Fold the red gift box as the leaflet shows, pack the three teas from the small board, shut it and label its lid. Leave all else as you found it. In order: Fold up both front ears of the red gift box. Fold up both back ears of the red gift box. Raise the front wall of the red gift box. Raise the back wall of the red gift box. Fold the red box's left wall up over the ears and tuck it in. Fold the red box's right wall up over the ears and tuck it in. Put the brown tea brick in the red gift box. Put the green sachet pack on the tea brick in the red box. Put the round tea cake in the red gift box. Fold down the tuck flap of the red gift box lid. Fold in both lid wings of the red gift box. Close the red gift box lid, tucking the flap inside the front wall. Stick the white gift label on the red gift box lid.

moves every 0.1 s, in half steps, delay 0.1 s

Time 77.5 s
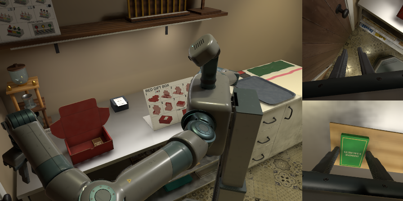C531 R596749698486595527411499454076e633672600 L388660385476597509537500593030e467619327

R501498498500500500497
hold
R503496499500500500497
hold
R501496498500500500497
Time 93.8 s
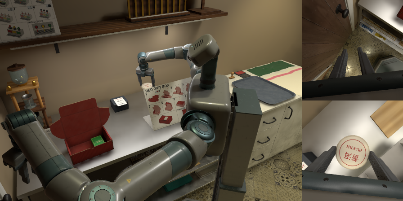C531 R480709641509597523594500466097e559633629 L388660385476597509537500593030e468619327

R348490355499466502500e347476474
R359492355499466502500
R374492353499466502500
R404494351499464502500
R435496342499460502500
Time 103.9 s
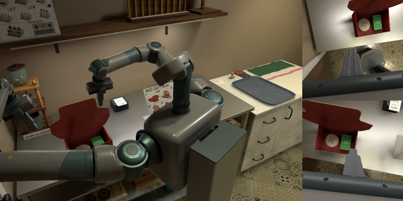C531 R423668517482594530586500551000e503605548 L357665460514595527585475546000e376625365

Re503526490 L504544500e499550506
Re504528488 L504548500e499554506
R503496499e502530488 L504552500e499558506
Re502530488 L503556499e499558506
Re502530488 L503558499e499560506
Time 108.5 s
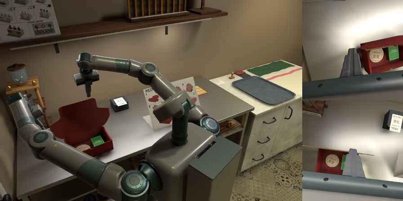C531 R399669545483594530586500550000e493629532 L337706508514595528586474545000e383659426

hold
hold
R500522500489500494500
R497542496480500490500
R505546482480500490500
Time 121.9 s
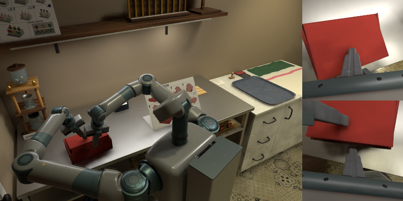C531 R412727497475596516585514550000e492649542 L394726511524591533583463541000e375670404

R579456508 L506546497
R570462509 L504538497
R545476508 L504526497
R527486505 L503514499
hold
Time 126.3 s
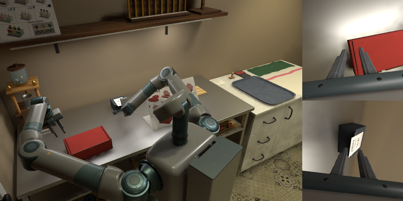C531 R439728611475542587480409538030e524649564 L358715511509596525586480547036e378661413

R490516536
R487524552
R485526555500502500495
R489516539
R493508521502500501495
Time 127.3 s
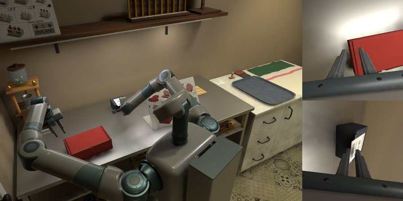C531 R436733621475542587481409538010e522654564 L358715511509596525586480547036e378661413

R501498498500500500497
R501496498
R501498498500500500497
hold
hold
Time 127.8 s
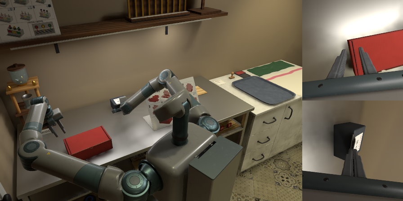C531 R436731621475540588482409536000e522654564 L358715511509596525586480547036e378661413

hold
L502498501
hold
hold
R502494496
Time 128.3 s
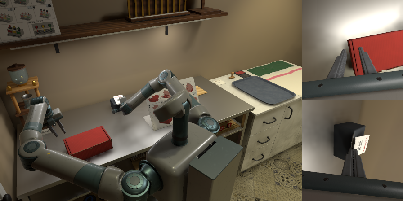C531 R436731621475539588482408536000e522654564 L358715511509596525586480547036e378661413

R502474496
R503446495
R500418491
R499408477
R491410461
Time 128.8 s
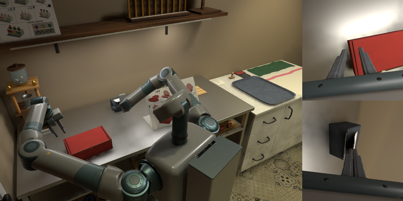C531 R436722620475541588481409537000e525647563 L358715511509596525586480547036e378661413

R482434439
R471464413
R459486379500498500500
R448494349
R442498326500496500500
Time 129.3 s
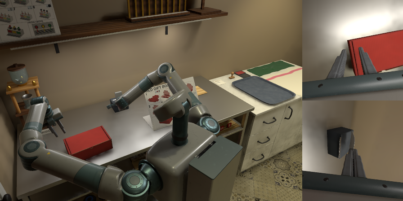C531 R430714602474542587480409538000e518640557 L358715511509596525586480547036e378661413

R436498311
R436500307500496500500
R435500304
R435500304500496500500e385514409
R435500304500496500500
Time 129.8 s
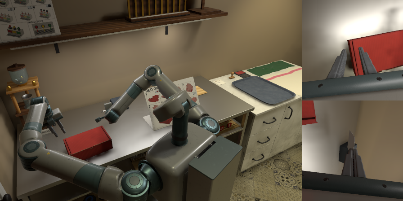C531 R417714564472541587480409537000e497638542 L358715511509596525586480547036e378661413

R435500304500496500500
R436500307500496500500
R440500320500496500500
R449500338
R460500373500496500500
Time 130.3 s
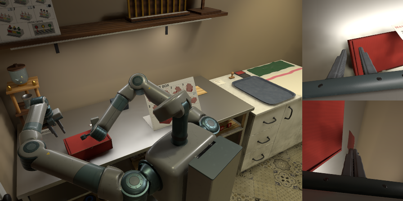C531 R404714528470541586478409536000e478641519 L358715511509596525586480547036e378661413

R473500409
R485498447
hold
hold
hold
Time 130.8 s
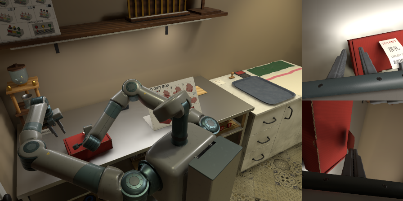C531 R401714516469541586478409536000e472643511 L358715511509596525586480547036e378661414

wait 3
R504496502
hold
hold
R505508498 L523498512500500504500
R507520495e494522503 L546500528498498508500
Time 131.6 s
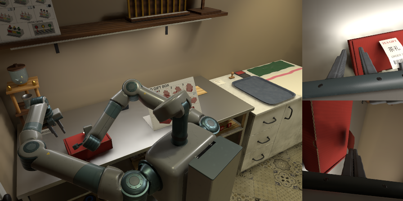C531 R401714516469541586478409536000e473643511 L358715511509596525586480547036e378661414

R509538491e488534501 L582500554497498514500
R511548488e485542499 L610502575496496521500
R512554486 L630504588494496524500
R513554484 L637508592496494525500
R510548485 L624510578495496522500e548478590
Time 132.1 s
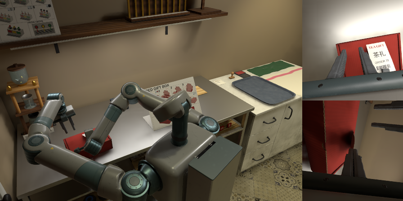C531 R402722514469541586478409536000e470649510 L375716523497597523586491550036e383657425

R509540487 L600516559498496517500e540488575
R506526492 L567534532499498511500e523502546
L539556511
L520570497
L510574494
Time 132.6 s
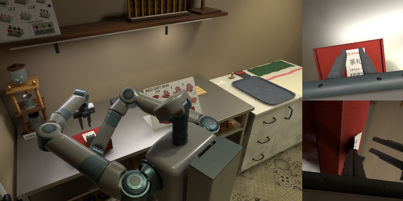C531 R403729512469541586478409536000e468653509 L390722533487597521586500552036e387657434

L505560494
L504544497
L504526500
L503514499
hold
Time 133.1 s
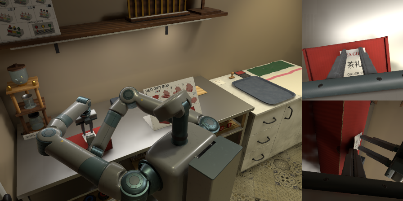C531 R403728512469541586478409536000e468653509 L391731532487597521586500552036e386661434

hold
L503512499
hold
R504498497500500500512
hold
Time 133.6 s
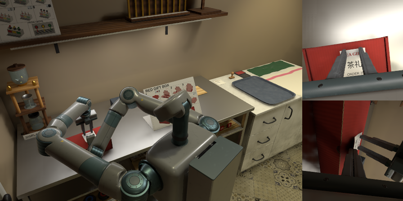C531 R403729512469541586478409536001e468653509 L391731532487597521586500552036e386662434

hold
hold
R503498499
R513496484
R529492470498500499500 L503510499
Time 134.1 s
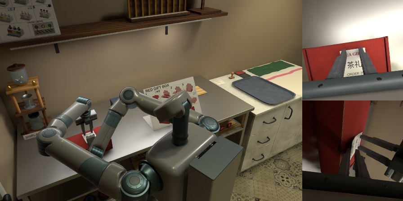C531 R403729511469541586478409536012e468653509 L391731532487597521586500552036e386662434

R564478472488500494500 L505494496
R602462490475500487500e551430558 L507480490
R642446522465500480500e591394597 L518476473e492480480
R667436542460500477500e623362607 L527474460
R674436555462500478500e640372611 L527482460
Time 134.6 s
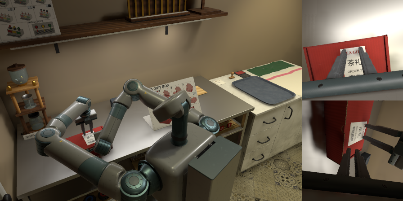C531 R422722511473556578470418549012e479639519 L393729529487597521586500552036e386659431

R659444554467502481500e640400607 L518496473
R614464541478502486500e605444580 L509518487
R564482524487502491500 L505536496
L504534497
L502518496
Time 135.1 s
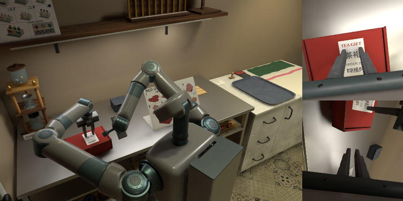C531 R443715519478569569463429560012e497626533 L395732526487597521586500551036e384660429

L503492495
L506476489
L517474473
L526480459
L527508457
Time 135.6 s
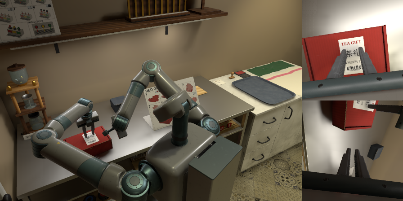C531 R443715519479570569463429560012e498626533 L397729523488597521586500551036e383658426

L519528472
L509532487
L505518496
L505492496
L507476490
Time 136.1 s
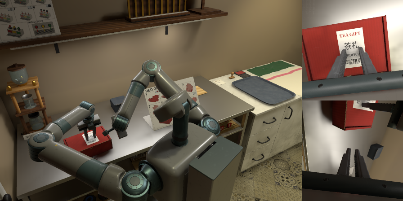C531 R443715519479570569463429560012e497626533 L399732519487597521586500552036e382660424

L516472474e498478486
L526478459
L526506459
L519530472
L509532487
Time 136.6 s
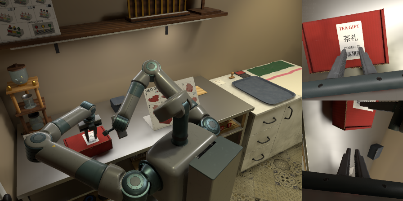C531 R443715518479569569463429560012e497625533 L402730513487597521586500552036e381658420

hold
hold
hold
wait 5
L504486497
R500500500500500500540 L502462496498500499540
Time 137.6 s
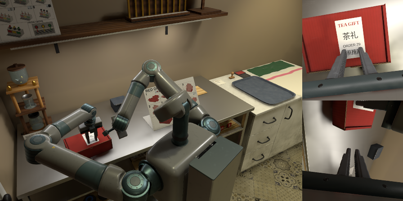C531 R443715519479570569463429560012e497626534 L402732513487597521586500552036e381659420

R500498500500500500540 L490440486500500500540
R503498499500500500540 L472426467500500500532
R504498497500500500532 L445424437e484468426
R504498497 L420422411e478472399
L401426392e477476375
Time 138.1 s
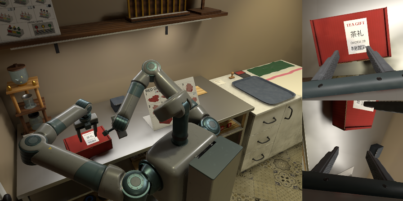C531 R443715519479570569463429560080e497626533 L395719505487597521586500551080e379653410

L391430380
L387436378
L394442384
L411454402
L435466426
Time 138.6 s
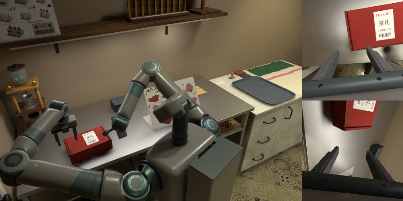C531 R443715518479570569463429560080e497626533 L374707483488597521586499551080e376652384

L462480456
L482488477
hold
hold
hold
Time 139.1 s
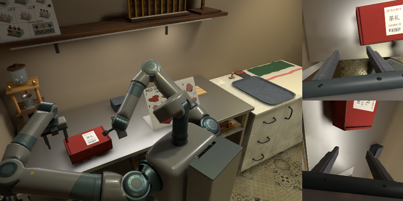C531 R443715519479570569463429560080e497626534 L369705477488597521586500551080e376652379

hold
hold
hold
L502498501
hold
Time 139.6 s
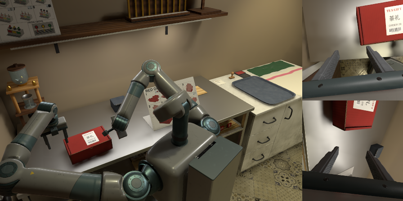C531 R443715519479570569463429560080e497626534 L369705477488597521586500551080e376652379

hold
hold
hold
hold
hold
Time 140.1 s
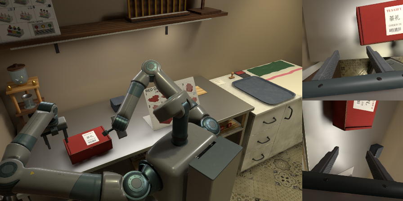C531 R443715519479570569463429560080e497626534 L369705477488597521586500551080e376652379

done
